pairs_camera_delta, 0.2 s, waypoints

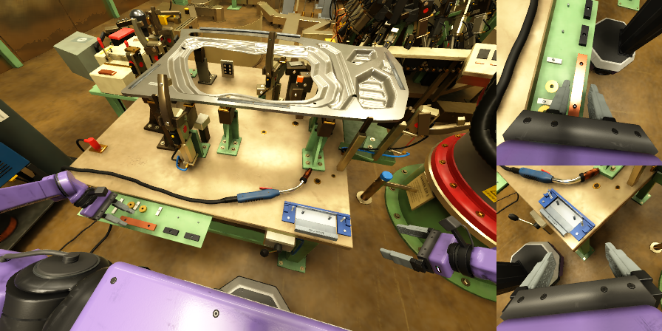R 424 219 550, -42 7 90, 75 -52 40, 94. L -442 187 689, 56 60 57, -24 77 -59, 36. Base. Head 14 53. Camera 706, 0 -60 -80

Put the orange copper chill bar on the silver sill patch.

L: position x=+19 y=+19 z=+18 rotation rx=+0.1 ry=-0.1 rz=+0.0
